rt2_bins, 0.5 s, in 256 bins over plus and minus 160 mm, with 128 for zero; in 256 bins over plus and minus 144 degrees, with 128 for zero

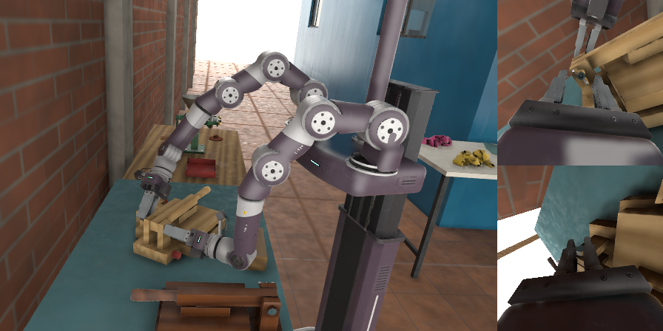R 596 -122 111, 41 57 -71, -47 -54 -70, 17. L 521 -36 97, 75 -66 -1, -52 -58 -63, 50. Base. Camera 676 906 683, -34 -87 -35, -94 32 10

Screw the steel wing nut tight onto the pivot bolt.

0 128 128 128 128 128 128 254 130 130 132 152 108 123 223 128 128 128
